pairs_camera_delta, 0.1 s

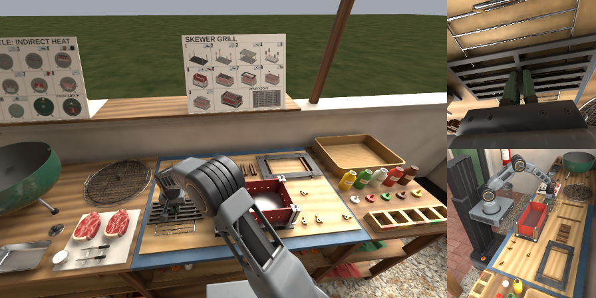R -204 253 760, 0 78 63, -99 7 -8, 10. Base. Camera 718, 0 -77 -63

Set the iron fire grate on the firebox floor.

position x=+1 y=-15 z=-13 grip=-10
